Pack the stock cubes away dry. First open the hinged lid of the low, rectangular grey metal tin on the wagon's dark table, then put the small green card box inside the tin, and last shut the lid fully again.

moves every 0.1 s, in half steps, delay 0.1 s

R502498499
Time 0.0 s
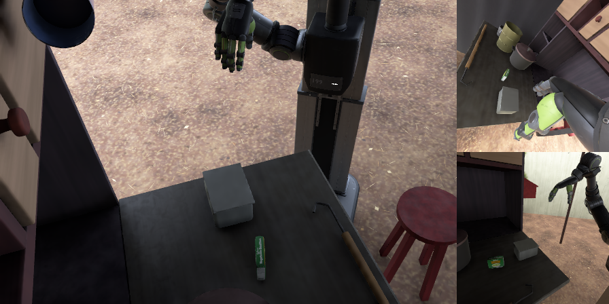C546 R497642472500600500465500406084t516498613i525600610m507602614r489602610l471598591e483648551

R503506495499502502500t500501500i500499500m500499500r500499500
R503518489499508504500
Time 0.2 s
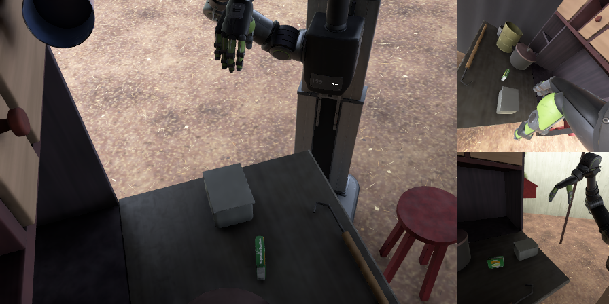C546 R497642472500600500465500406084t516498613i525600610m507602614r489602610l471598591e483648551

R502540479498516509500t500501500r500497501l501498501
R503562466496524514500t500510501i500497501m500498500l501496502
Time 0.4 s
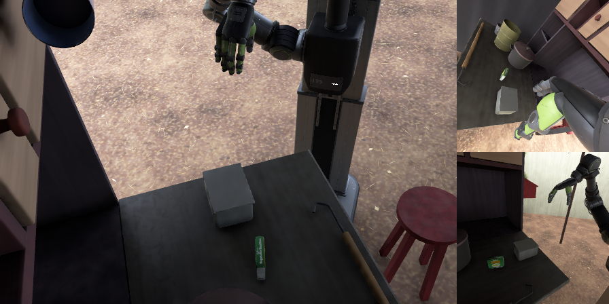C546 R497645471498600499462499408084t516499613i525599610m507601614r489601610l471597591e483648551

R502580456494528516500t500503500i500499501m500497500r500496501l500499501
R501588452495532518500t500504500i500498501m500495500r500496501l500498501
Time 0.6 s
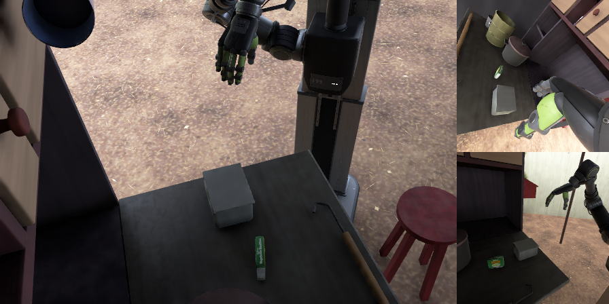C546 R497652467492600498453495412080t516503614i525598610m507600614r489599611l471595592e482649551

R501590452495532518500t500502499m500495500r500495500e502500470
R503590451493532519500i500496501m500495500r500496500l500496502e506496461
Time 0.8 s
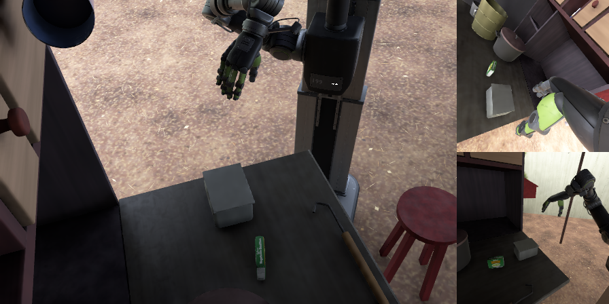C546 R497661462486599498444490418077t516504614i525597611m506597614r489596611l471594593e482649549

R502592449493534519500t500504500i500496501m500495500r500496500l500496502e513492451
R502592449493534521500t500505500i500496501m500495500r500496500e522488440
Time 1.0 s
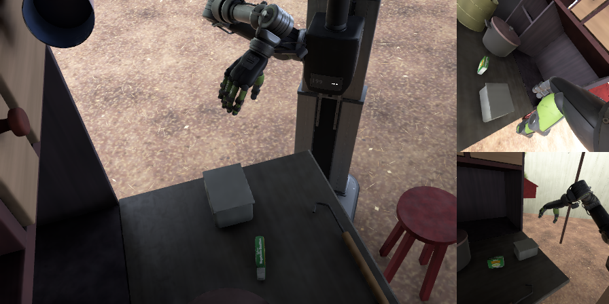C546 R497671457479598497436484425073t516506613i525595611m506594614r489593611l471591594e483649545

R502592449493534521500t500505500i500493502m500495500r500496500l500497501e530490429
R502592449493532519500t500504500i500493502m500495500r500496500l500497501e535494419
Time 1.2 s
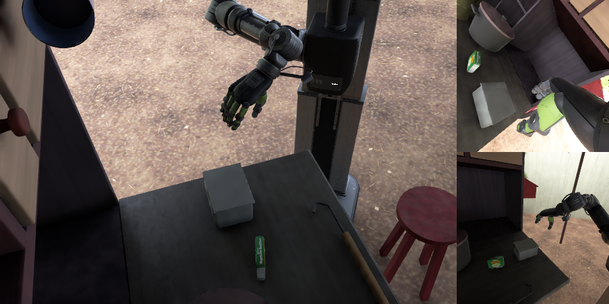C546 R496680452472596498428478434067t516509613i525593612m506591614r489590611l471589595e485647539

R502590449493532519500t500504500i500497501m500495500r500496500e541502411
R500592450493534519500t500504500i500496501e549514403
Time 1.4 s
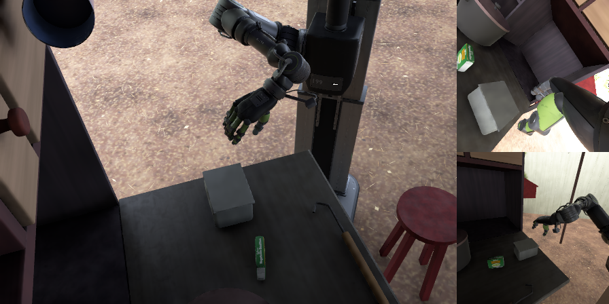C546 R496690446466594500423472443061t516511613i525588613m506588614r489588611l471587596e489647531

R501588452493532519500t500506500l501499501e552528404
R501584454495530518500t501516498i500492501m500496500e553540408
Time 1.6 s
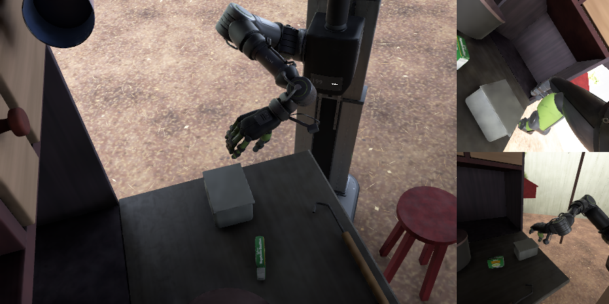C546 R496699441460591502418465454057t516513613i525586613m506586614r489586611l471587596e494648521

R502568462496524516500t500503500i500498500m500498500
R503548474495518512500t500497500i500502500m500501500
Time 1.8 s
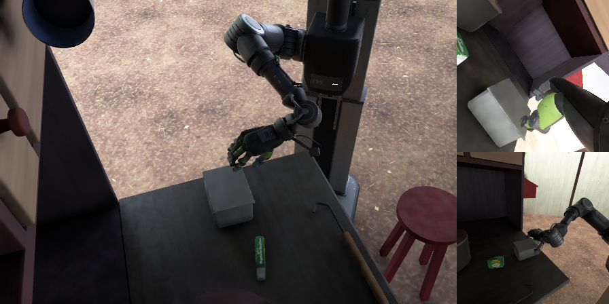C546 R496708436454589506416459463046t517521613i525582614m506584614r489586611l472585596e499652511

R503524489495510505500m500502500
R501508498m500501500
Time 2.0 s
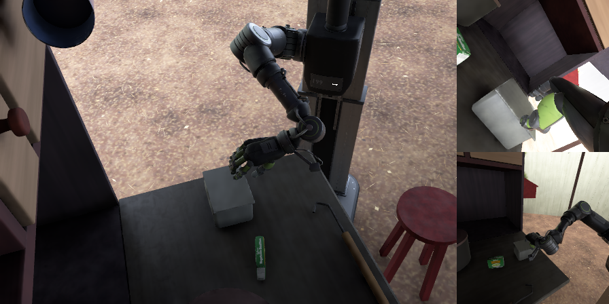C546 R496712434452587507416456469049t517518613i525582614m506585614r489586611l472584597e504655505

R501500502500500500500
hold
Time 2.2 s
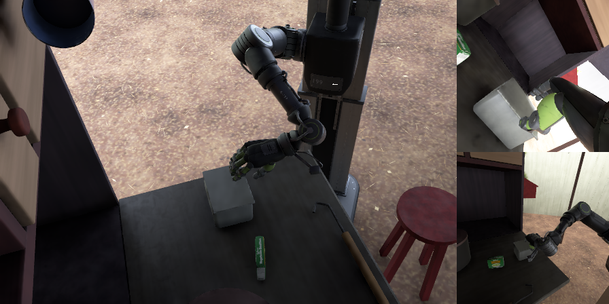C546 R495713434452587507416456470053t517516613i525585613m506585614r489586611l472584597e504656504

hold
hold
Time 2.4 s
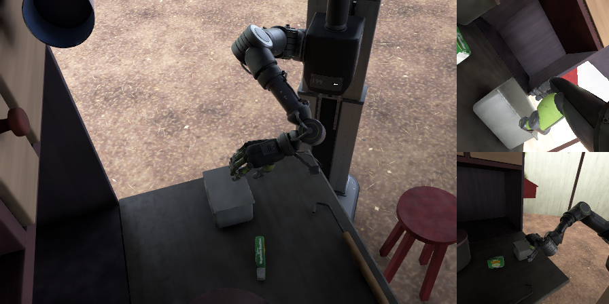C546 R495713434451587507416456469054t516515613i525585613m506585614r489586611l472584597e504656504

hold
R502496501
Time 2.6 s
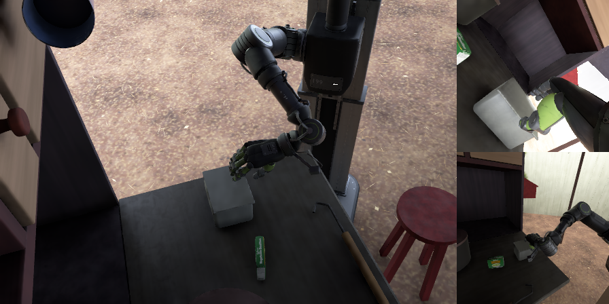C546 R495713434451587507416456469054t516515613i525585613m506585614r489586611l472584597e504656504

R505494503
hold
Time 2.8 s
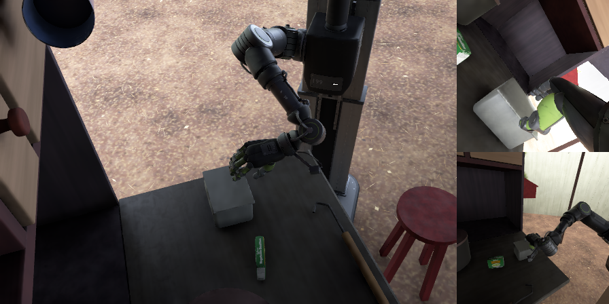C546 R495712434452587507416456469054t516515613i525585613m506585614r489586611l472584597e504656504

hold
hold
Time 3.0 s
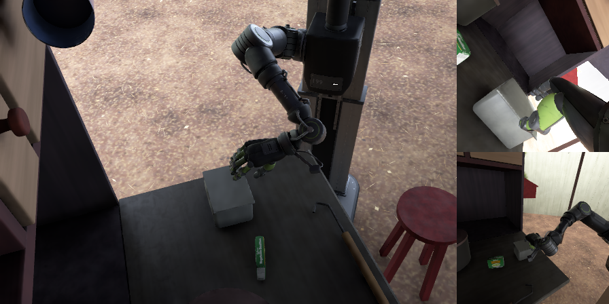C546 R496712434452587507416456469054t516515613i525585613m506585614r489586611l472584597e505656504

R494512500
R487524498
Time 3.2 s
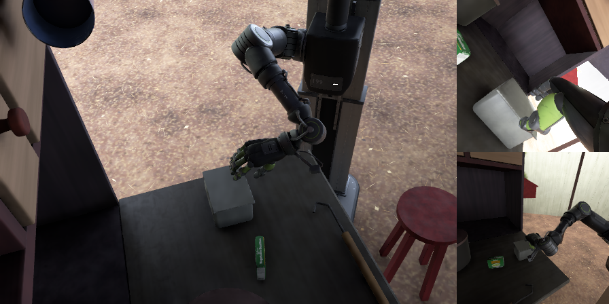C546 R496712434452587507416456469054t516515613i525585613m506585614r489586611l472584597e505656504

R485536498
R485538498
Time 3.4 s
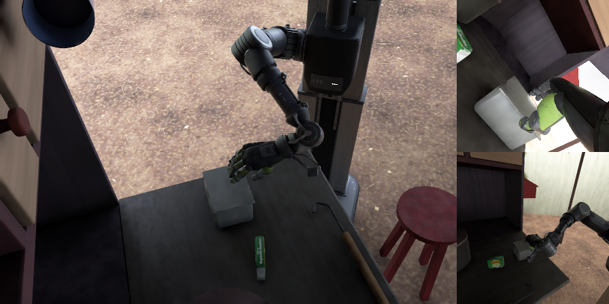C546 R494715434452587507416456469054t517515613i525585613m506585614r489586611l472584597e504657504

R484532496
R482518497
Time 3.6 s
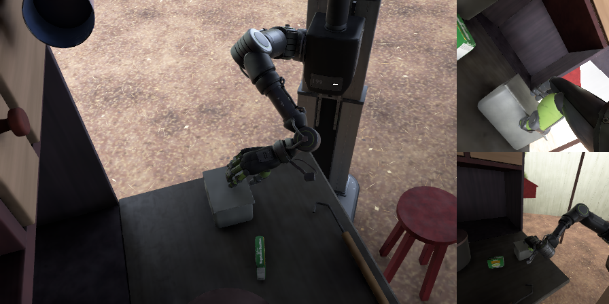C546 R492720433452587507416456469054t517515613i525585613m506585614r489586611l472584597e504659503

R489504499
R494496502
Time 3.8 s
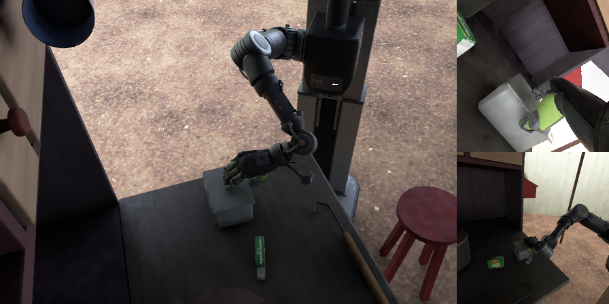C546 R490721433452587507416456469054t517515613i525585613m506585614r489586611l472584597e504660503

R500488500
R500482500e493498506
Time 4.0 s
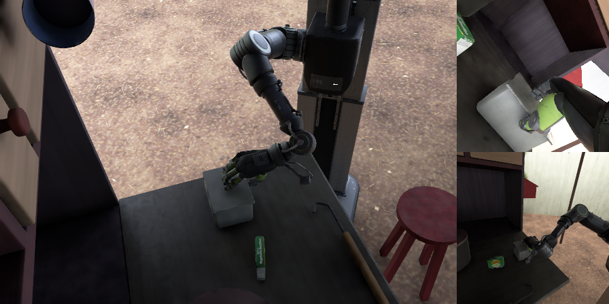C546 R490721433452587507416456469055t517514613i525585613m506585614r489586611l472584597e503660503

R500474500
R499468502
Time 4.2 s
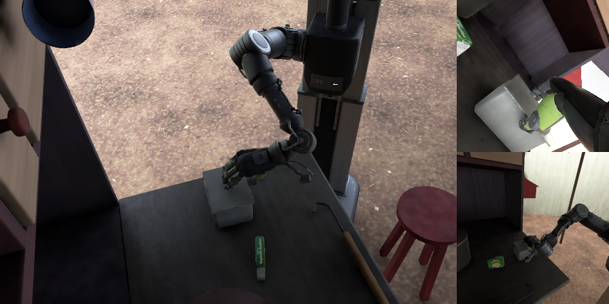C546 R490719432452587507416456469055t517514613i525585613m506585614r489586611l472584597e503659503

R496456501t499501500
R491446498
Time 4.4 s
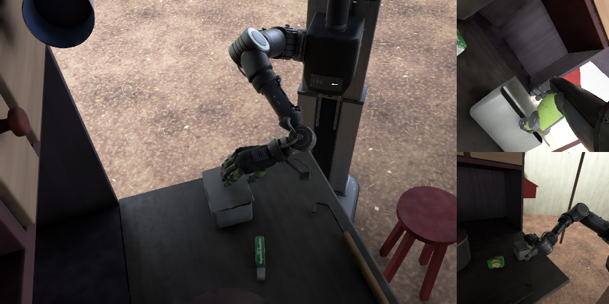C546 R489716432452587507416456469055t517514613i525585613m506585614r489586611l472584597e502658504

R480436495501500498500
R469430492502500493500
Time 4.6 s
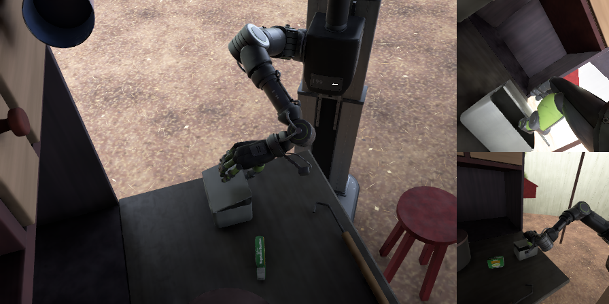C546 R488710432452587507416456469055t516514613i525585613m506585614r489586611l472584597e502656506

R452430491501502489500e483488521
R438434488502504487500e482496516
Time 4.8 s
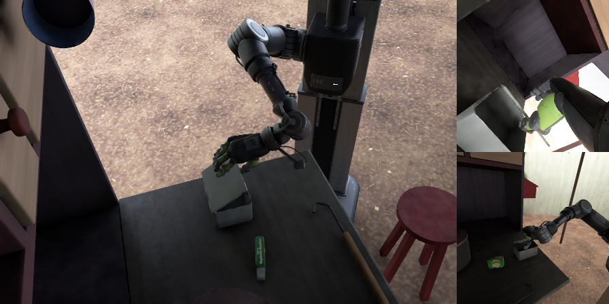C546 R484703431454589508414459469055t516514613i525585613m506585614r489586611l472584597e502654508

R427446483502504487500t500501500e486504508
R420456481502502487500e490510501
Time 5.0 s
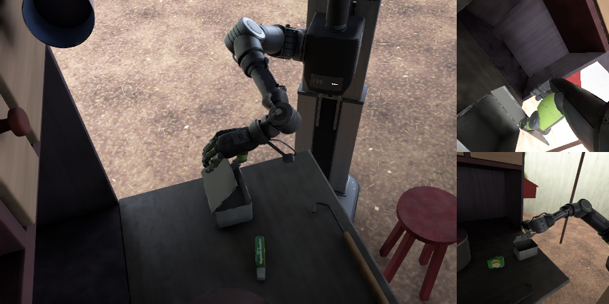C546 R477696430459591510412464470055t516514613i525585613m506585614r489586611l472584597e500653510

R420474483503502489500
R425486484502502491500
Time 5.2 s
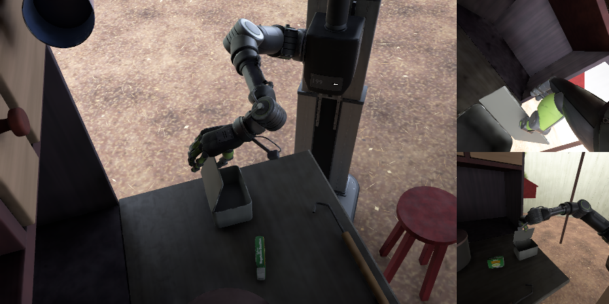C546 R469693428464593511410468470055t516515613i525585613m506585614r489586611l472584597e499654510

R435498485500502494500
R449504488
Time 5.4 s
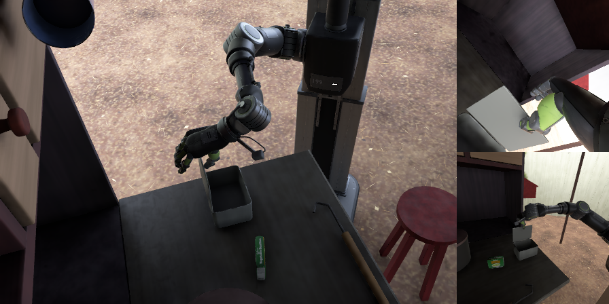C546 R461692426467594512409472471054t516515613i525585613m506585614r489586611l472584597e499656508

R466506491500500500500
R480504495
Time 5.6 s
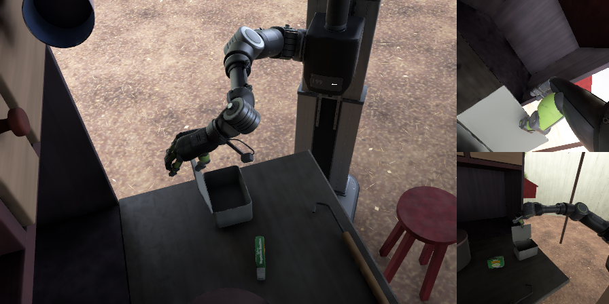C546 R456693424468594513408473471054t516515613i525585613m506585614r489586611l472584597e499658507

hold
hold
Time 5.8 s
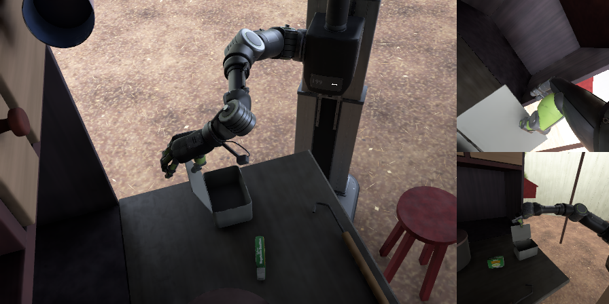C546 R454693424468594513408473471054t516515613i525585613m506585614r489586611l472584597e499660506

R502498501500500500500
hold
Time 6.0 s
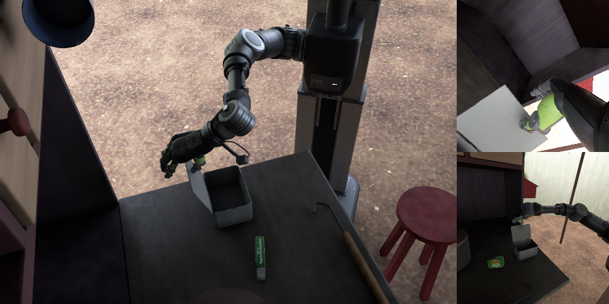C546 R454693424468594513408473471054t516515613i525585613m506585614r489586611l472584597e499660506

hold
hold
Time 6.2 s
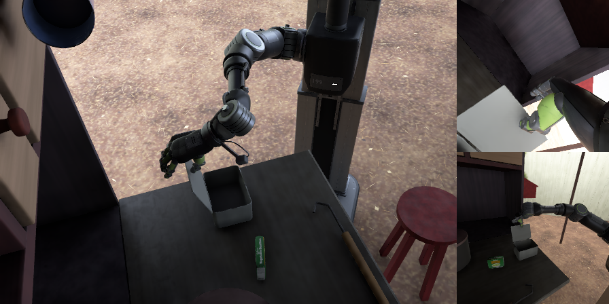C546 R454693424468594513408473471054t516515613i525585613m506585614r489586611l472584597e499660506

hold
R511488495496500499500
